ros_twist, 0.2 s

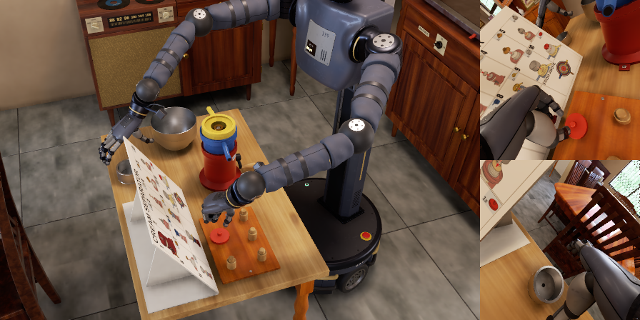R 762 -152 94, 0 0 -100, 100 8 0, 96, tips 15 -37 106, 21 130 106, 4 131 108, -13 131 105, -30 123 86. L 680 248 83, -1 0 -100, -51 86 0, 11, tips 15 -29 124, 15 -65 125, 6 -44 74, -10 -40 66, -21 -39 59. Base. Camera 1229 1145 1228, -43 -62 -66, -82 57 0

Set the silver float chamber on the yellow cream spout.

right_twist: {linear: {x: 0.035, y: -0.025, z: -0.035}, angular: {x: 0.00, y: -0.02, z: -0.30}}
right_gripper: {position: 0.096}
right_thumb: {thumb_x: 0.000, thumb_y: 0.000, thumb_z: 0.000}
right_index: {index_x: 0.000, index_y: 0.000, index_z: 0.000}
right_middle: {middle_x: 0.000, middle_y: 0.000, middle_z: 0.000}
right_ring: {ring_x: 0.000, ring_y: 0.000, ring_z: 0.000}
right_little: {little_x: 0.000, little_y: 0.000, little_z: 0.000}
left_twist: {linear: {x: 0.000, y: 0.000, z: 0.000}, angular: {x: 0.00, y: 0.00, z: 0.00}}
left_gripper: {position: 0.010}
left_thumb: {thumb_x: 0.000, thumb_y: 0.000, thumb_z: 0.000}
left_index: {index_x: 0.000, index_y: 0.000, index_z: 0.000}
left_middle: {middle_x: 0.000, middle_y: 0.000, middle_z: 0.000}
left_ring: {ring_x: 0.000, ring_y: 0.000, ring_z: 0.000}
left_little: {little_x: 0.000, little_y: 0.000, little_z: 0.000}
cmd_vel: {linear: {x: 0.000, y: 0.000}, angular: {z: 0.00}}
